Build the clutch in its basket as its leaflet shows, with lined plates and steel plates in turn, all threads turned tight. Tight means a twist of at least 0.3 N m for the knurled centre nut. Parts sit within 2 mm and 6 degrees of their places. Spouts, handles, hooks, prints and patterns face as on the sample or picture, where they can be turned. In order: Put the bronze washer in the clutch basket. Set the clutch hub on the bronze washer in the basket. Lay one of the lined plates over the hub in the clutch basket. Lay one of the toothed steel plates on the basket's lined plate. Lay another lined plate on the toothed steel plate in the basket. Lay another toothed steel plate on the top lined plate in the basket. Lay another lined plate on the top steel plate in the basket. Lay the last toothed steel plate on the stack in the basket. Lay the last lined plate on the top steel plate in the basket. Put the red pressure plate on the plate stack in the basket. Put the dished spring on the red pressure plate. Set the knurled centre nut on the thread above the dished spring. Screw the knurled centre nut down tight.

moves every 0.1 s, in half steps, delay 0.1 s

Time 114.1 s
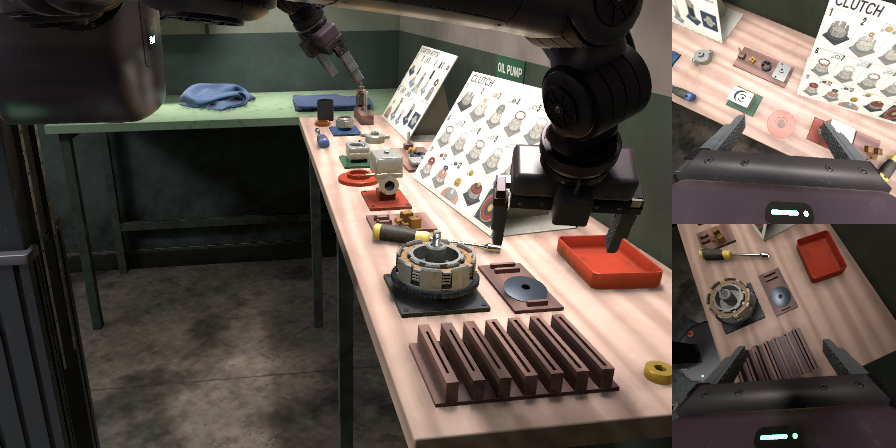C522 R562566403511584552598500479110e478492353 L506544589551582527546500411110e400500594

L496524500500500500461
L496552500
L494576500
L494590500e506476504
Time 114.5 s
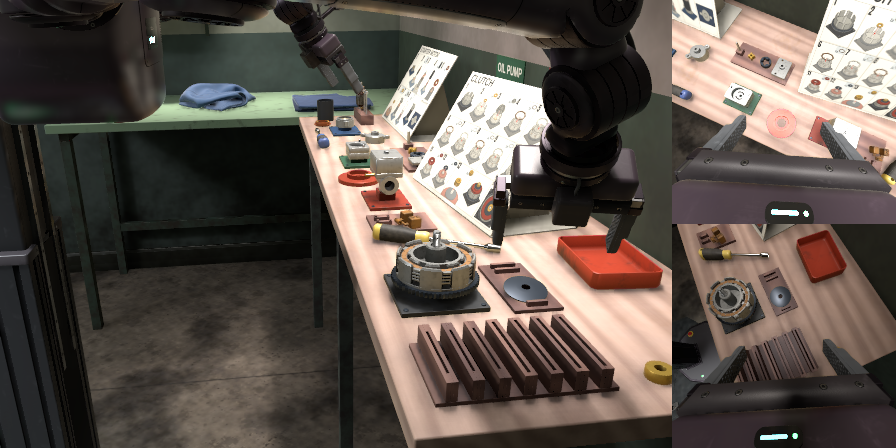C522 R563566403511584552598500479110e478492353 L507551589551582527546500411100e400501593

L494598500e516462507
L496600498
L496600496
L496594498
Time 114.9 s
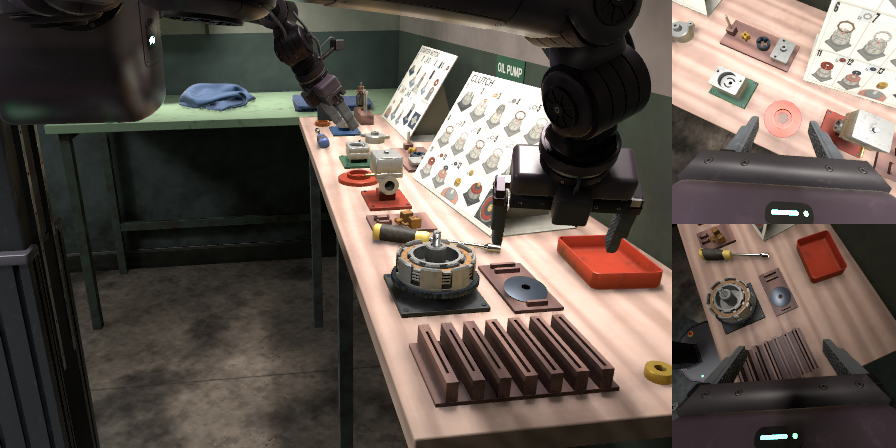C522 R562566403511584552598500479110e478492353 L506573589550582527547501412071e398499593

L496580500
L496560500498500500500
L496532498
hold
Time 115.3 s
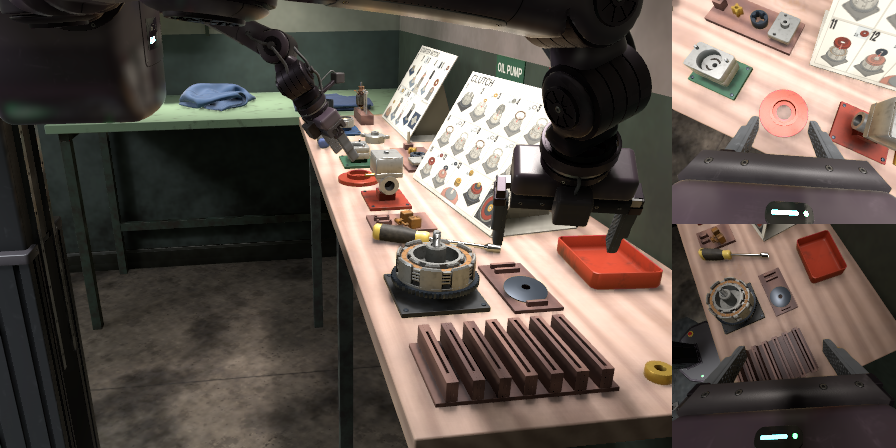C522 R563566403511584552598500479110e478492353 L506589589550582527547500412071e404496594

hold
hold
hold
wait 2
L498500502
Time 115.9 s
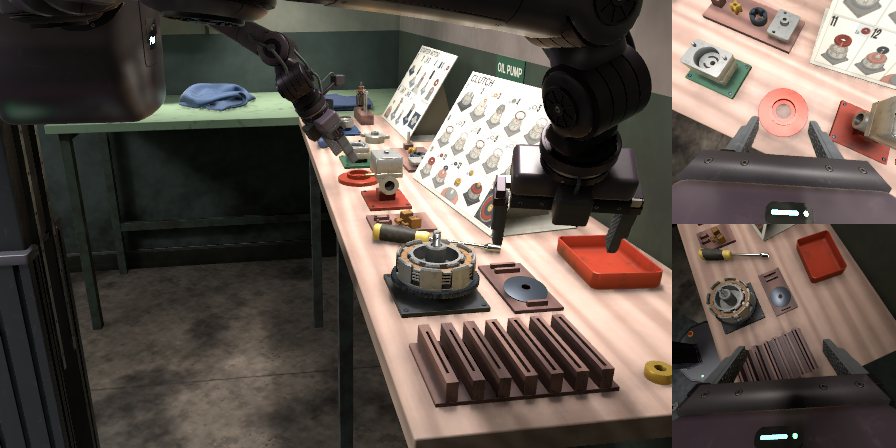C522 R563566403511584552598500479110e478492353 L506589588550582526547500412071e404496594

hold
hold
hold
L504510504
L514524508
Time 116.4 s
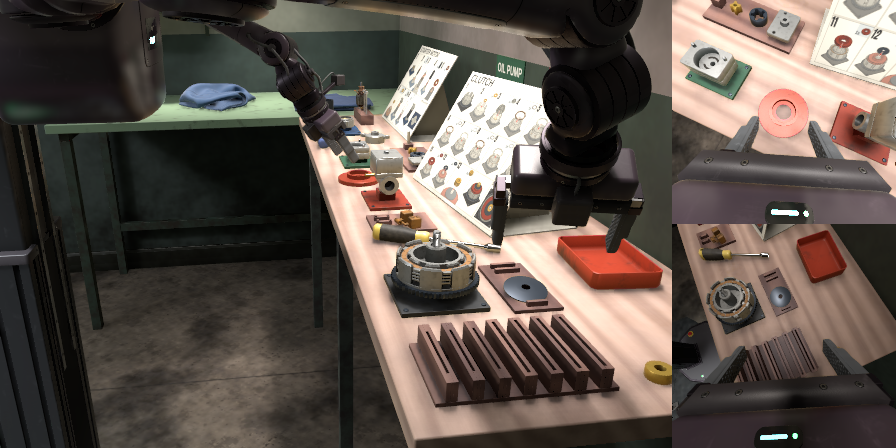C522 R562566403511584552598500479110e478492353 L506589589550582526547500412071e405496594

L524534513e572488500
L526538515e574496497
L522536513e566502498
L516526511e552508496
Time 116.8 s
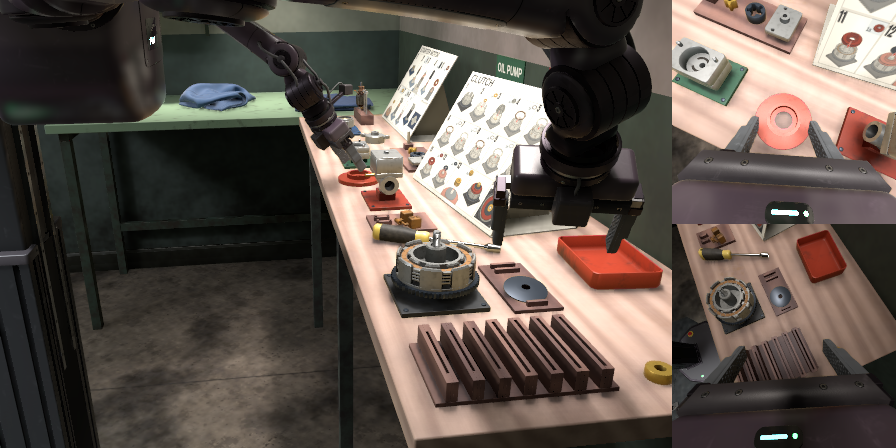C522 R563566403511584552598500479110e478492353 L511596591550582526547500412071e414494595

L508518508e540510495
L504510506502500498460e534510493
L500506500502500498460
L498502498500500500460
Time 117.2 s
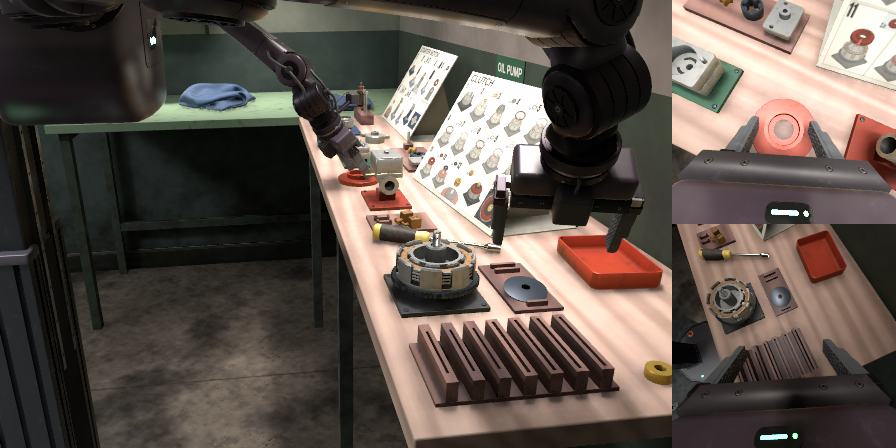C522 R563566403512584552598500479110e478492353 L515600593551582527547500412071e419496594

L498500498
L498500498500500500460
L498500500500500500490
L498500500500500500490
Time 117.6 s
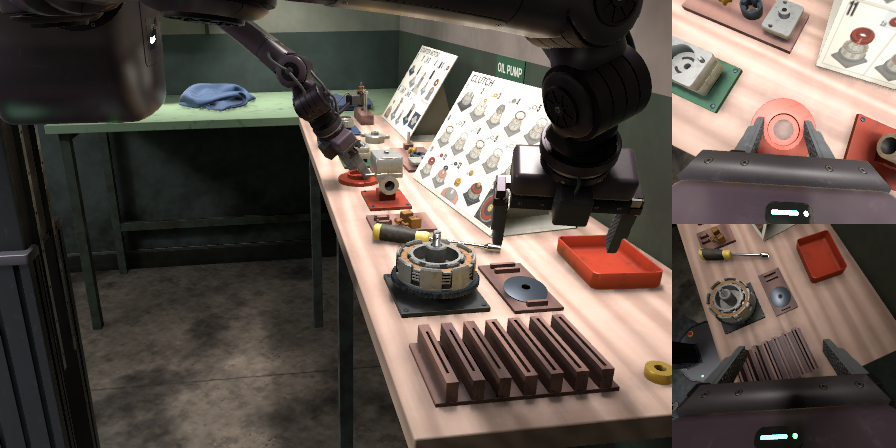C522 R563566403511584552598500479110e478492353 L515600593551582527547500412055e419496594

L496500500500500500490
hold
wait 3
L498492500
L498478500
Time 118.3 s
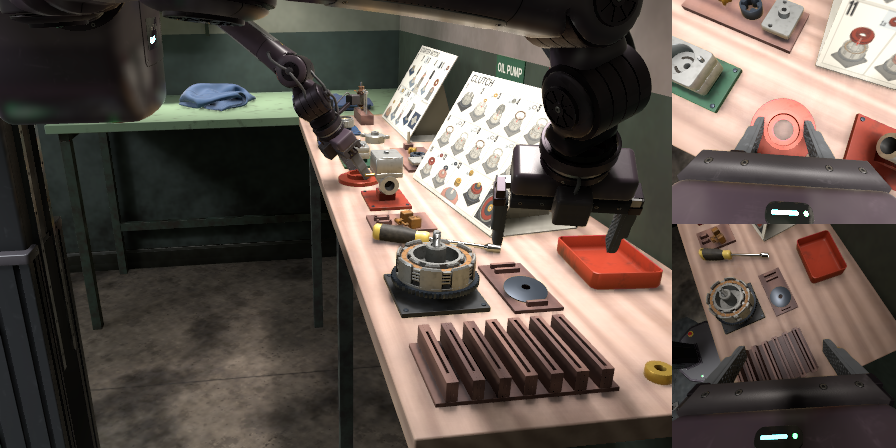C522 R562566403511584552598500479110e478492353 L515600593551582527547500412055e419496594

L498456498500502500500
L498436496500504500500
L498418488500510502500
L499408478500514504500
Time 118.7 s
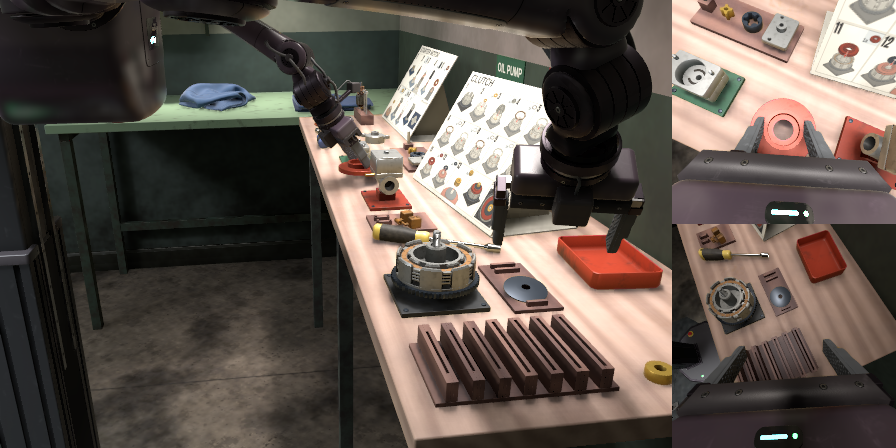C522 R563566403511584552598500479110e478492353 L515591592551582526545500411055e414495595

L501408462500516504500
L506412448500518504500
L510422432498520504500
L513434418498520504500
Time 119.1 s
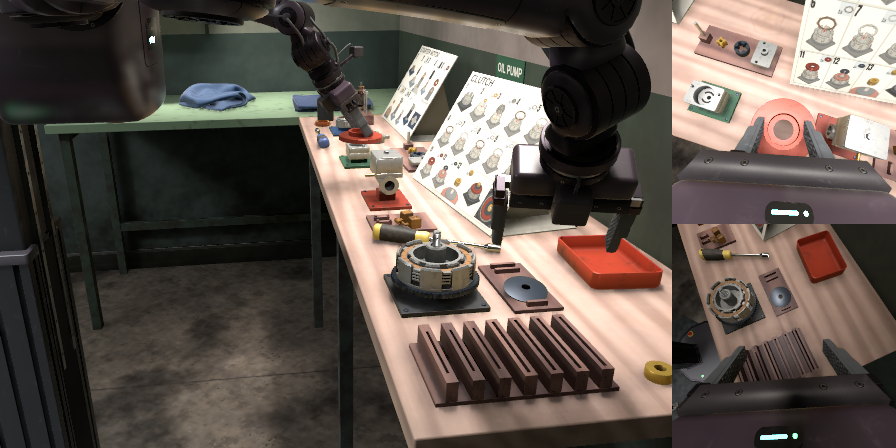C522 R562566403511584552598500479110e478492353 L516569583552584519532501405055e409493595

L513448408500520504500
L513460400500520502500
L514472396498520502500e580474491
L514480394498518502500e589470485
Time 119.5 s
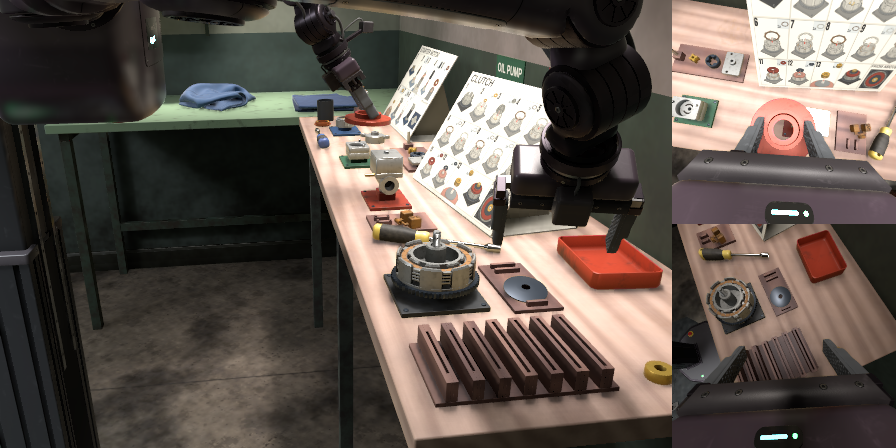C522 R563566403511584552598500479110e478492353 L519559565552585511519501402055e417491594

L514488394500518500500e593472479
L514494392500520500500
L514498392498520500500
L514502392498520500500
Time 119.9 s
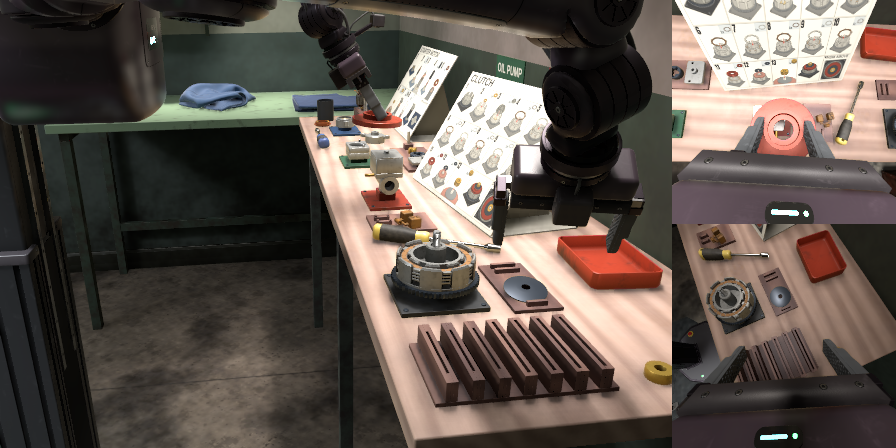C522 R563566403511584552598500479110e478492353 L523556542552585503505501400055e432485591

L514506392498520500500
L514508392498520500500e590488449
L514512394498520500500e586488443
L514512394500520498500e582496439
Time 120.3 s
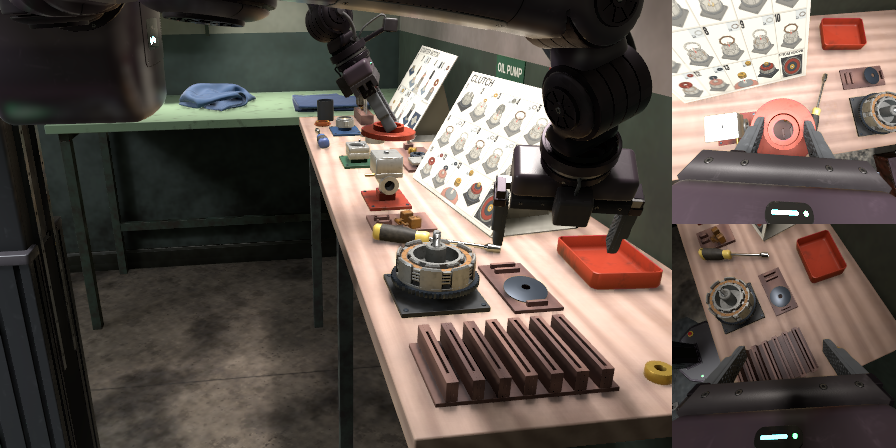C522 R563566403511584552598500479110e478492353 L527557518552585495490500401055e450482583

L514514394498520498500
L514516394498520498500
L514518396498520498500
L512518396498518498500
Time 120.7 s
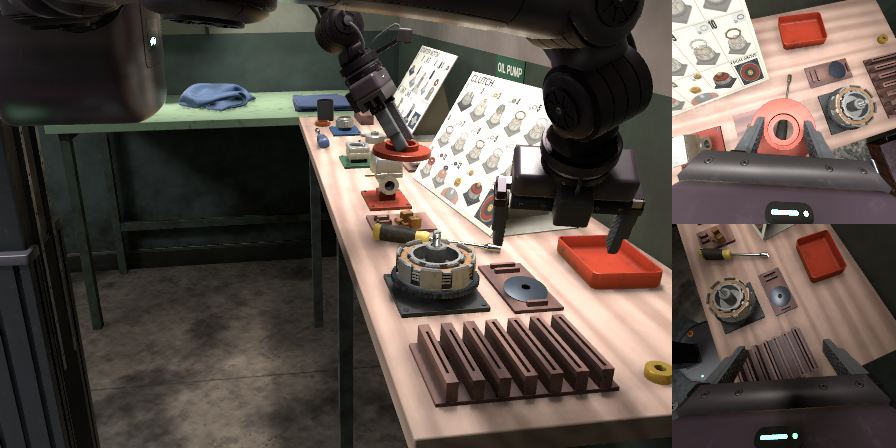C522 R563566403511584553598500479110e478492353 L531561494551585486475500403055e466482570

L512520396498518496500
L514520396498520496500e549516424
L514520398498520496500e545516419
L511520400498518496500
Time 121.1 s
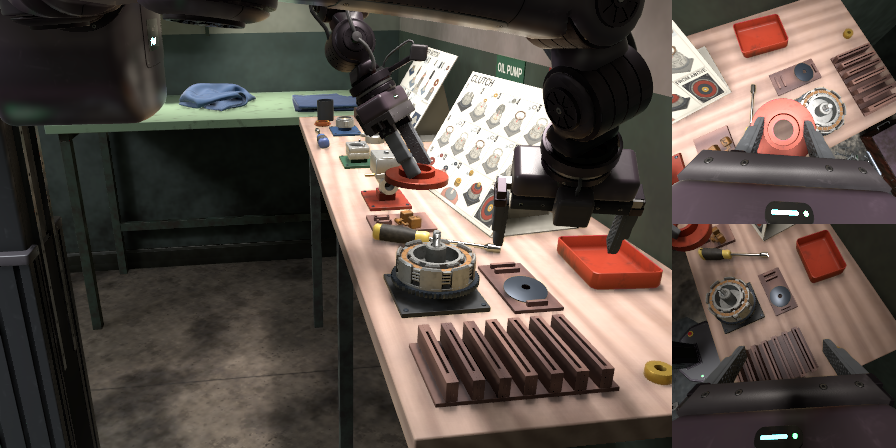C522 R563566403511584553598500479110e478492353 L535565471550584478461499408055e477485554

L509524406498518496500
L509526418498516496500
L506534444498510496500
L503538472498506498500
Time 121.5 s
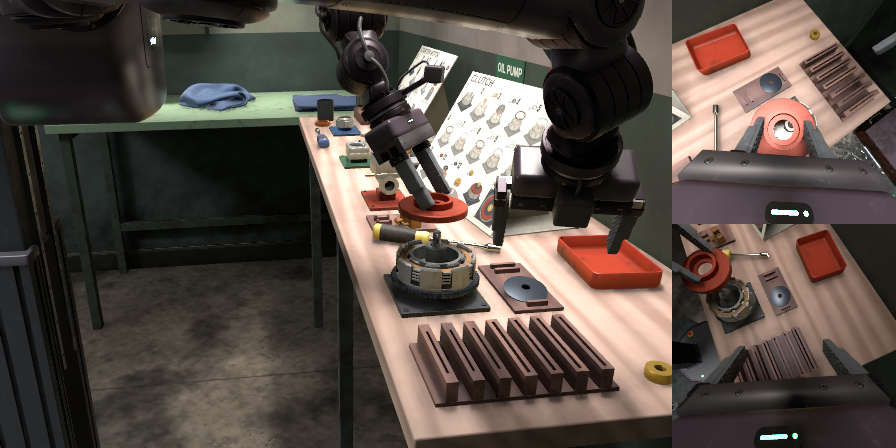C522 R563566403511584553598500479110e478492353 L538571450548583471449500414055e484489539

L498536492
L496530502
L496516504
L496506502
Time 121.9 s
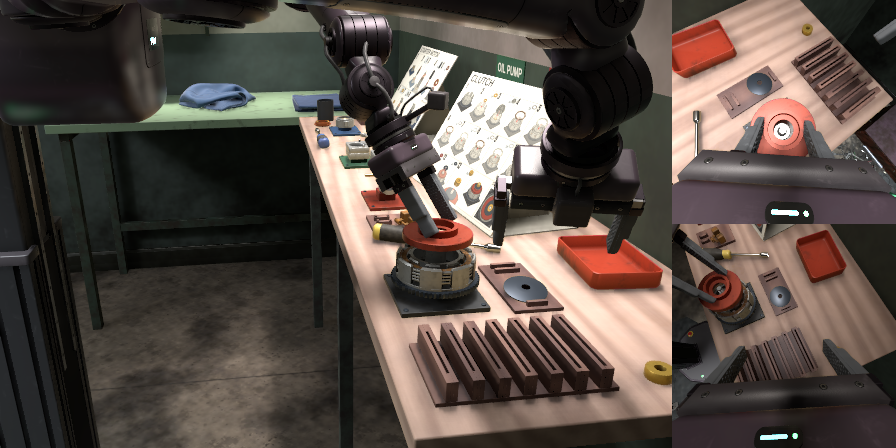C522 R563566403511584552598500479110e478492353 L539578445548582469447500415055e485494535

hold
L496500502
hold
hold
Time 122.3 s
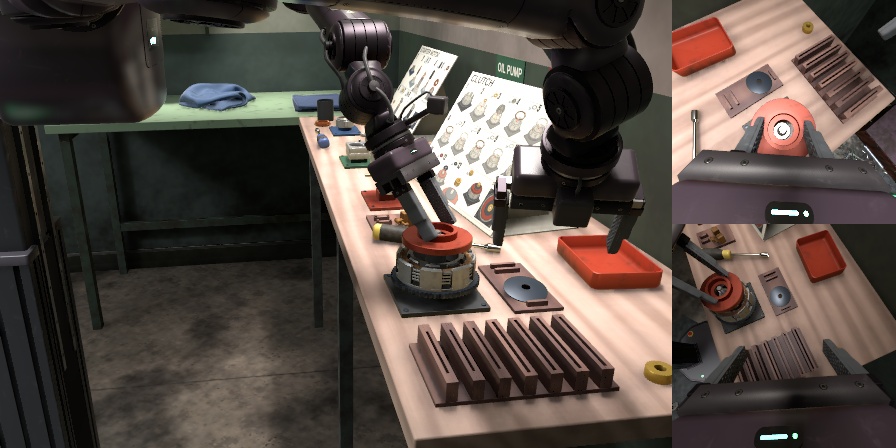C522 R563566403511584553598500479110e478492353 L539579445548582469447500415055e485494535

hold
L496500504
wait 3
L498506502502500502500
L498512502504500504500
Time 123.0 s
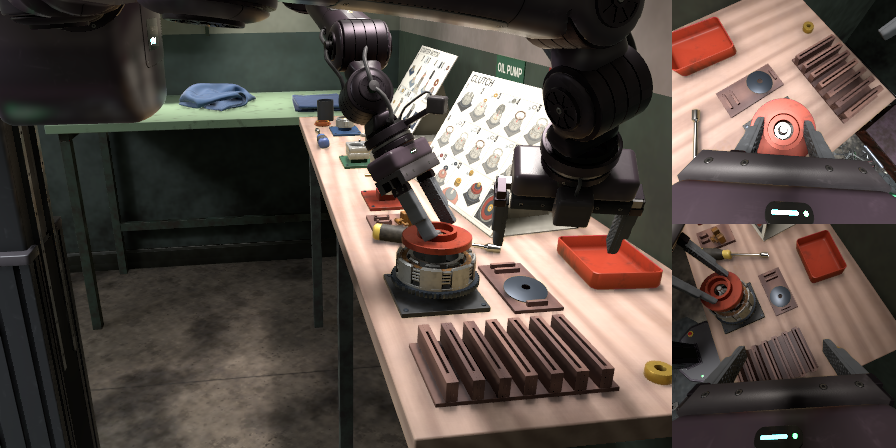C522 R563566403511584553598500479110e478492353 L539579446548582469447500415055e485494535

L496516502504500504500
L496518502504500504500
L496518504
L496516502502500500500
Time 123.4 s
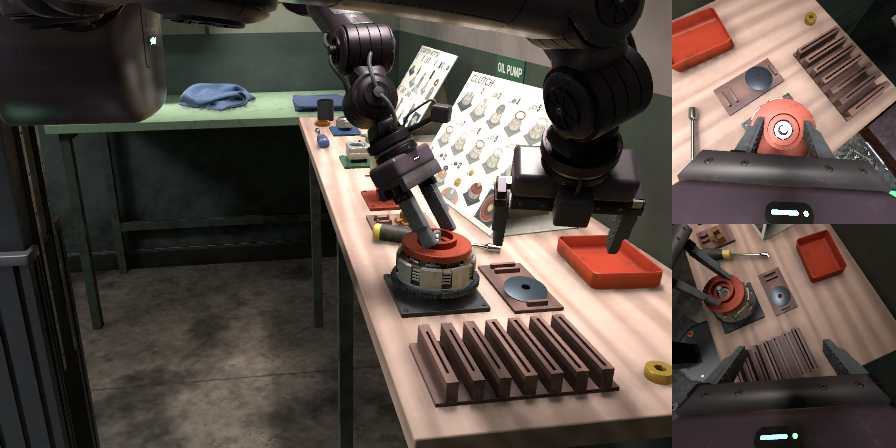C522 R563566403511584553598500479110e478492353 L539582446546584472447500415055e485495533

L496512502
L496508502500500500511
hold
hold
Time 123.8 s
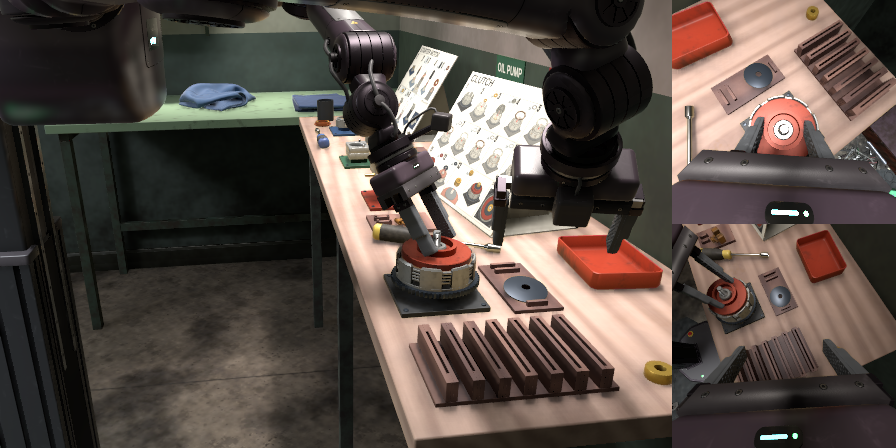C522 R563566403511584553598500479110e478492353 L539585446546584472447501415055e485497532

hold
hold
hold
L498484502
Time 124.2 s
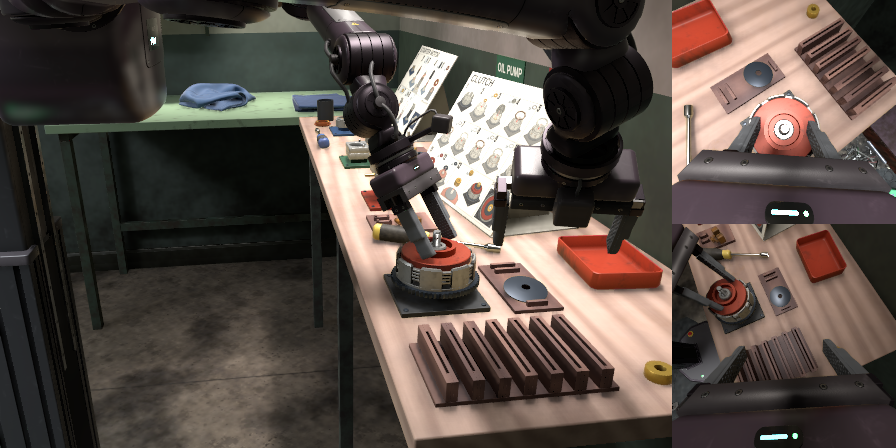C522 R563566403511584553598500479110e478492353 L539585446545585472447501415066e485497532

L498466502
L496450504
L494442508
L489448528500498500500e497470518
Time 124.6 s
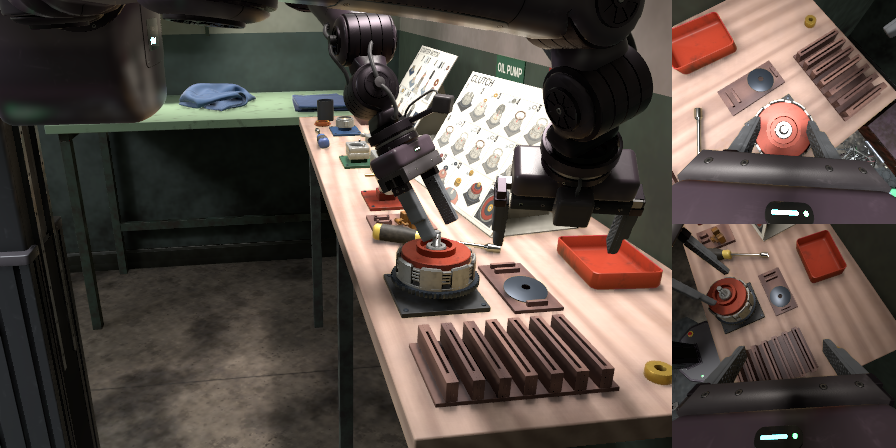C522 R563566403511584553598500479110e478492353 L538577446545585472446501416066e485493533

L484462553
L477478579500496500500
L473492597498494500500
L472502605
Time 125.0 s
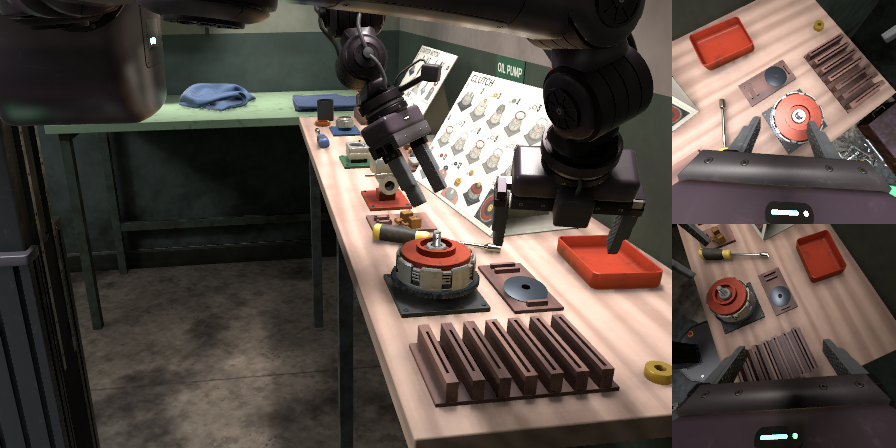C522 R563566403511584553598500479110e478492353 L535570459546585473449501414066e482487544

L472506607500496500500
L470510603500494500500
L473514599500494500500e445504572
L477516583500496500500e452506556
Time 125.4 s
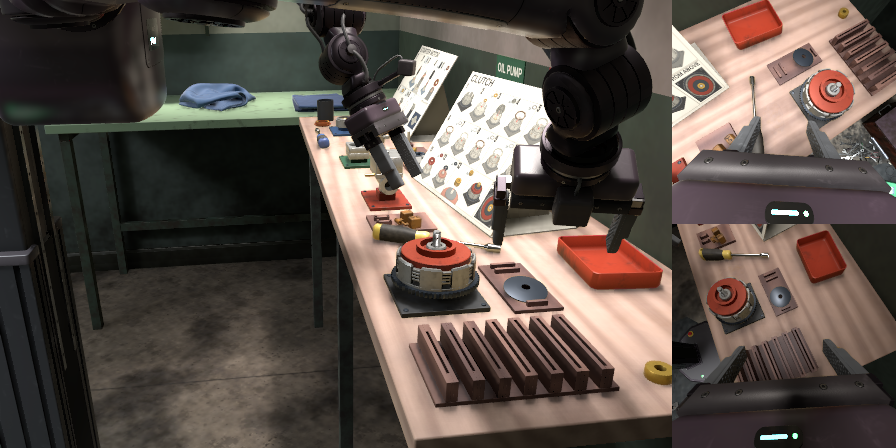C522 R563566403511584553598500479110e478492353 L529571482547584474452500412066e471487565

L482512563e465508539
L487508536500498500500e483506517
hold
hold
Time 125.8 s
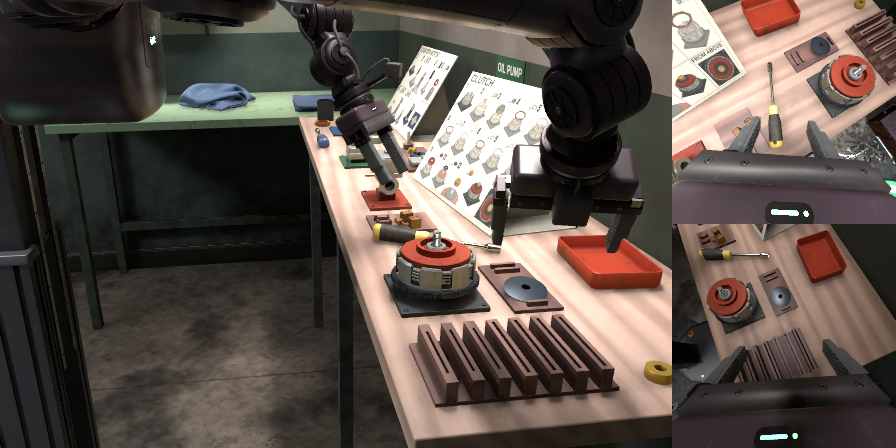C522 R562566403511584553598500479110e478492353 L526573494548584475454500411066e462487575

hold
hold
hold
R497510522500500500462
